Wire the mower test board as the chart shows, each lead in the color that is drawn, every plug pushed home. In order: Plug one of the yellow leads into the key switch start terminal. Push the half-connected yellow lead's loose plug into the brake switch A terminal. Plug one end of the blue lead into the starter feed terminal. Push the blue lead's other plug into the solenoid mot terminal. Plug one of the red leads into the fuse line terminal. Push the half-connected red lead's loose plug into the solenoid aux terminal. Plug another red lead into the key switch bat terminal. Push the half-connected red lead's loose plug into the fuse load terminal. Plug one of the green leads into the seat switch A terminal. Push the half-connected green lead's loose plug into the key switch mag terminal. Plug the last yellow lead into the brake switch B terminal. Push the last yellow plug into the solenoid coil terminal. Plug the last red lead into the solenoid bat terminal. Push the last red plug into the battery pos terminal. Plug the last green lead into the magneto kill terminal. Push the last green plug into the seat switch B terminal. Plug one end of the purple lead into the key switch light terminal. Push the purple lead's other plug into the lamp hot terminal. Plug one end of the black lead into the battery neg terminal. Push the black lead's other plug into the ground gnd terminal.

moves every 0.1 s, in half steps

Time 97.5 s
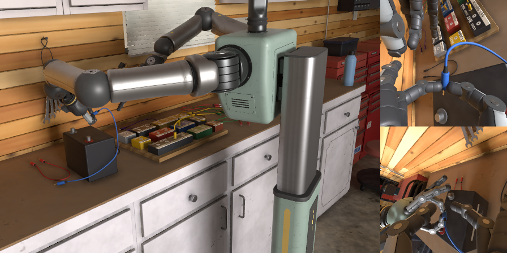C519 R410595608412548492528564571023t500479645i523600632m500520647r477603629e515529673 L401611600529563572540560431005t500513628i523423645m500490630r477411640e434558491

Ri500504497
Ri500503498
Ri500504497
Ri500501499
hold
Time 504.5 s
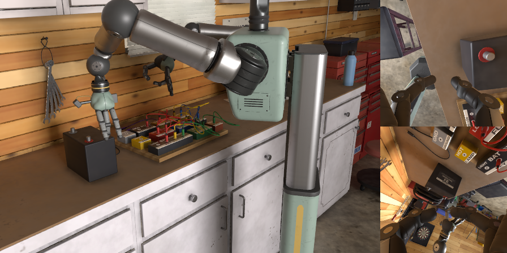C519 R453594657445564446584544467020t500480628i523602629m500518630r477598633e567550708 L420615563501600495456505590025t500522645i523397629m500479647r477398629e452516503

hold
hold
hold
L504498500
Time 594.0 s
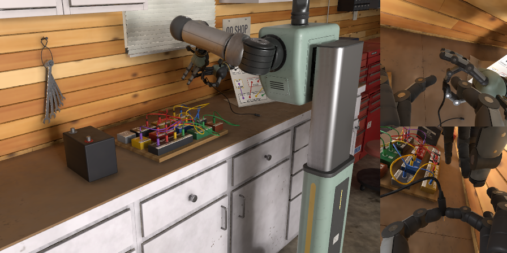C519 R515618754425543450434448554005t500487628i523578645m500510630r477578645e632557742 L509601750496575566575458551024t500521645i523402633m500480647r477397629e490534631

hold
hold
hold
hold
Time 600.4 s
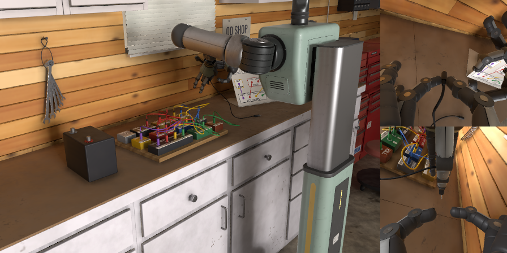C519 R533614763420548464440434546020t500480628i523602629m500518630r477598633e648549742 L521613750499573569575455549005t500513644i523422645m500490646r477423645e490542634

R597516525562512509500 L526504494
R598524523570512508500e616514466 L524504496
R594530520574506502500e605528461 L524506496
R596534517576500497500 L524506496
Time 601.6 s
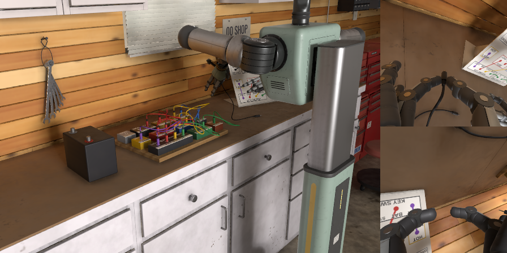C519 R586637769435572524443474422020t500480628i523602629m500518630r477599633e696557719 L536617750498573569575455549005t500513644i523422645m500490646r477423645e496544639

R532532472530452451500
R523530467521448450500r500504496
R515530463511446448500
R508528462502446447500
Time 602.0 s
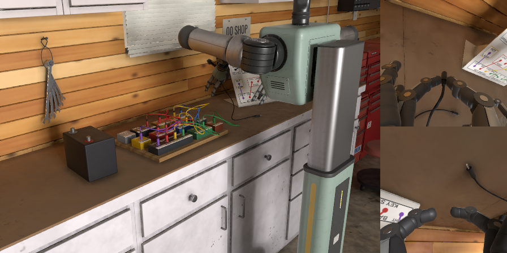C519 R591645762458590513475503403020t500480628i523602629m500518630r477598633e690555724 L537618750498573569575455549005t500513644i523422645m500490646r477423645e496544640

R499526460495444446500
R493524457490446448500r500504496e376460566
R490520459486452454500e369466556
R489516463484460461500e377476542
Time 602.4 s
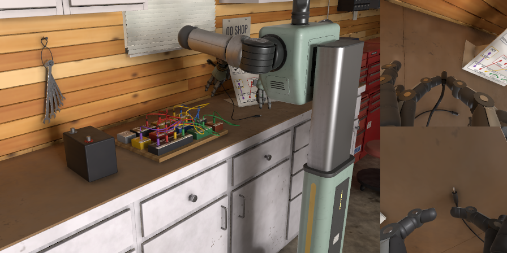C519 R591650754490599495514497401020t500480628i523602629m500518630r477598633e666548737 L536618750499573569575455549005t500513644i523422645m500490646r477423645e496544640

R492512469487472473500
R494504481491482482500r500506494
R498502490496492491500
Rr500504496
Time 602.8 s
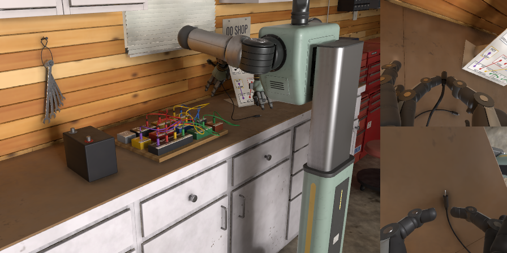C519 R590652750503599489525489404020t500480628i523602629m500518630r477599632e652547741 L536618750499573569575455549005t500513644i523422645m500490646r477423645e496544640

Rr500504496
R500498496500500500500
Rr500504496
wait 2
R498496496 L500498496
Rr500504496
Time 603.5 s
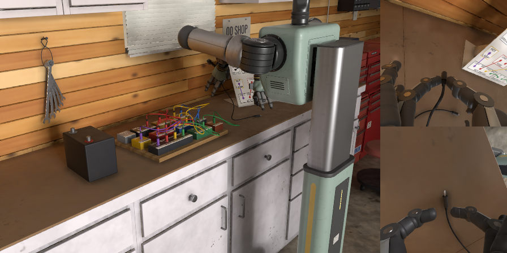C519 R590652750503599489525489404020t500480628i523602629m500518630r477598633e652547741 L536618750499573569575455549005t500513644i523422645m500490646r477423645e496544640

hold
hold
R500506496
R500516494r500504496
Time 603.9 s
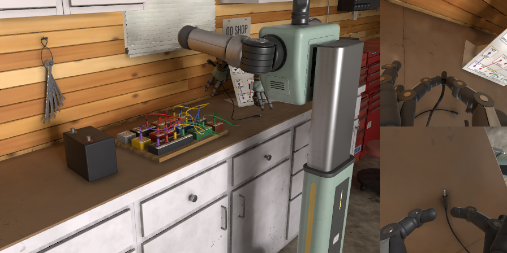C519 R590652750503599489525489404020t500480628i523602629m500518630r477598633e652547741 L536618750499573569575455549005t500513644i523422645m500490646r477423645e496544640

R498528490
R497536488
R499540487
R500540489r500504496
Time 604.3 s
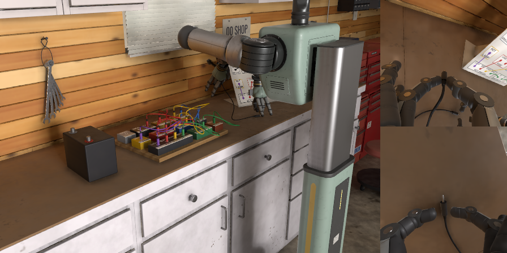C519 R589661748503599489525489404020t500480628i523602629m500518630r477598634e650550741 L536618750498573569575455549005t500513644i523422645m500490646r477423645e496544640

R501532491
R500522494t500502500m500498500r500505495
R500512496t500501500m500498499r500505496
R500506496t500504498i500498502m500494497r500503497
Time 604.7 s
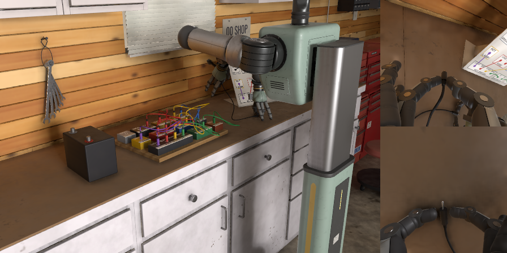C519 R589666747502599489525489404017t500481628i523602629m500516630r477599633e648553742 L536618750499573569575455549005t500513644i523422645m500490646r477423645e496544640

Rt500499501i500501500m500500501r500504496
Rt500502500i500499501m500497499r500502498
Rt500504499i500494505m500494497r500499500
Rt500507498i500494505m500488494r500497502
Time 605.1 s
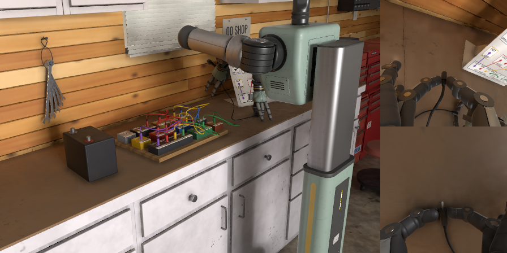C519 R589666747502599489525489404009t500484627i523599632m500511628r477596635e648553742 L536618750499573569575455549005t500513644i523422645m500490646r477423645e496544640

Rt500508497i500494505m500488494r500495504
R501500497t500507498i500494505m500490496r500497502
Rt500507498i500493505r500498501
Rt500507498i500493505m500489495r500498501
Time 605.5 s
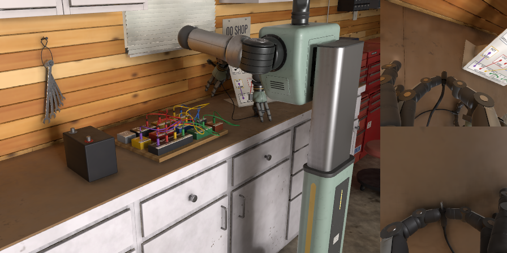C519 R589666747502599489525489404005t500487627i523592638m500510628r477590639e648553742 L536618750499573569575455549005t500513644i523422645m500490646r477423645e496544640

Ri500493504m500488494r500496503
Ri500493504r500494503
Rt500507497r500496502
R501500497i500494504r500499501 L498496496
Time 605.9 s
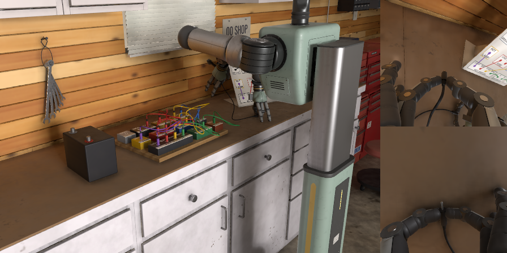C519 R589666747502599489525489404005t500487627i523587641m500509629r477587641e648553742 L536618750499573569575455549005t500513644i523422645m500490646r477423645e496544640

R501494497i500494503r500495503 L489492489496496495500
R501484497i500495503m500488493r500496502 L476484479488490487500
R498468496i500497501r500501499 L458474465479480476500
R493452494502500504500i500497501 L439466451470474469500
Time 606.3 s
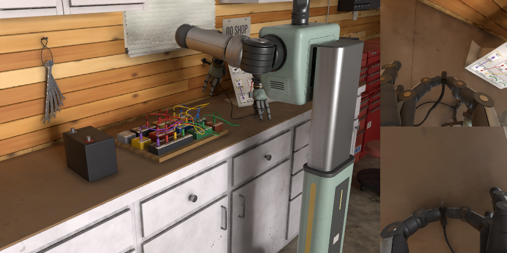C519 R589662747502599489525489404005t500487627i523582644m500510629r477581645e650552741 L530614745501580560563453562005t500513644i523423645m500490646r477423645e494543637

R479438491505498511500e517470495 L420460437460466465500
R462430487507498517500i500497501m500487492e524474495 L409460429453462463500
R445426481511496526500e529482492 L405464426449460465500
R429426479514494533500e531486492 L404470425447460470500e533450517
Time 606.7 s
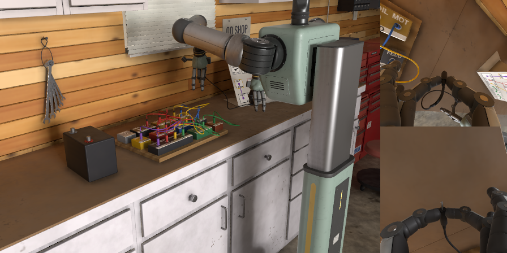C519 R579647745486599495528499404005t500487627i523578645m500510629r477584643e656547740 L510607730512594531530467590005t500513644i523423645m500490646r477423645e491537633

R417426476513492538500e525490492 L406478424450460477500e549438525
R410430474514492540500e516494496 L407480426455462484500e560446532
R405432474516492539500 L407484426461464490500e557466535
R403436475514492535500 L408490427468468496500e546482529
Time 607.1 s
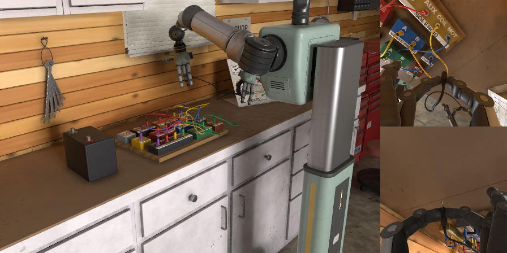C519 R558632740459591505531519407005t500487627i523578645m500510629r477584643e660545739 L489604714518598503501496600005t500513644i523423645m500490646r477423645e501525638

R400440472513492531500 L407498426474472500500e527496519
R397442471512490530500 L405504422477474503500e507502506
R394444472511490528500 L404512418481474508500e489520500
R395450471511490521500 L406520417487478510500e478540500
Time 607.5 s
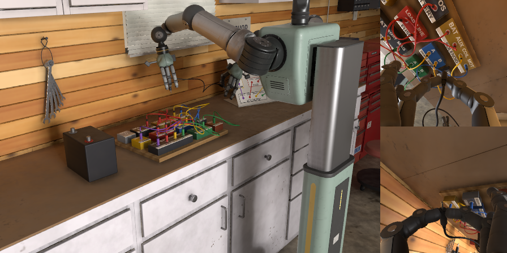C519 R535620735441580508532533411005t500487627i523578645m500510629r477584643e652543740 L468605698516598492481511598005t500513644i523423645m500490646r477423645e501525638

R394456472510488520500 L406526417491480510500e463534483
R392458473508486519500 L405532416496484510500e448508457
R389462472506484515500 L410536416499488513500e440498438
R387466471505484511500 L413540419503490514500
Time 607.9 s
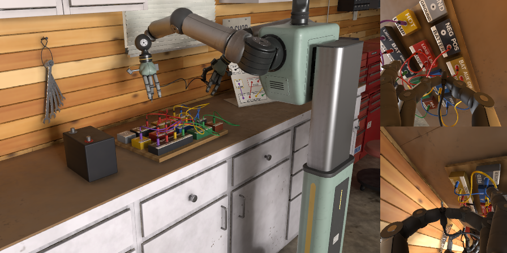C519 R510611729431572505538542417005t500487627i523578645m500510629r477584643e635541741 L447613681508599491469511594005t500513644i523423645m500490646r477423645e490527628

R388474470502482510500 L427548433505494511500
R387478471501480508500 L441556446504496509500
R386484475499480507500 L465560467503498507500
R389488476497478508500e401508474 L481562480502500506500e479548491
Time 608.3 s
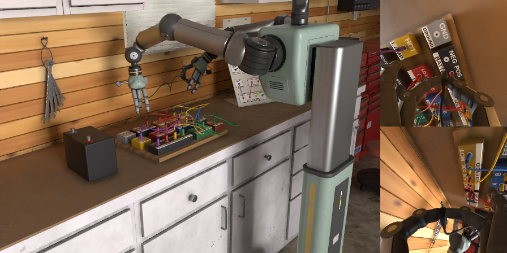C519 R484607723427568494547544423005t500487627i523578645m500510629r477584643e614541739 L435626671503600494466507594005t500513644i523423645m500490646r477423645e480532617

R403496479498480505500 L494560490
R419498481498482505500 L502550495
R442500485497486503500 L506534498
R466500490499492503500 L506520498
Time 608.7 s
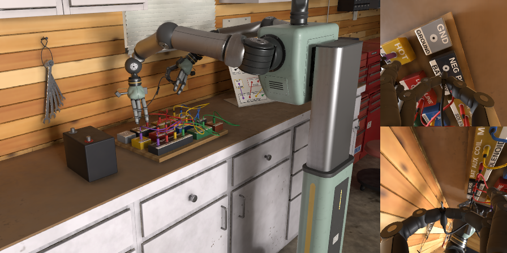C519 R468608719427567484556543429005t500487627i523578645m500510629r477584643e597543733 L434636671502600494466506594005t500513644i523423645m500490646r477423645e478539617

R486498497499496503500 L506508498
Rt500506498i500499500m500487491
hold
hold
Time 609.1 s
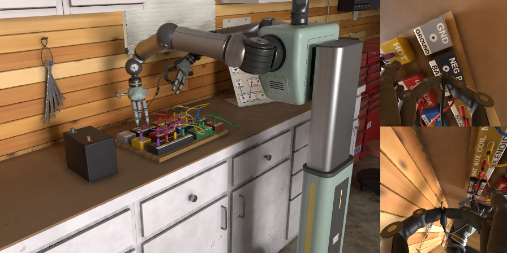C519 R466607719427566483556544430005t500487628i523577645m500509629r477584643e595544732 L434637671502600495466506594005t500513644i523423645m500490646r477423645e478540616

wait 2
R504498500 L506498498
R507498501 L506498500
hold
L506498498
